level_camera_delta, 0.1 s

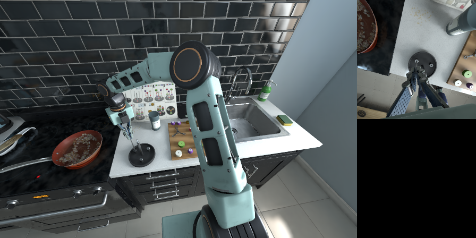R -259 502 430, -1 100 0, 76 1 65, 4. Base. Camera 669, 0 67 74, 100 0 0

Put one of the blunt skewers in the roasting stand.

R500506500500500500496 B500500500
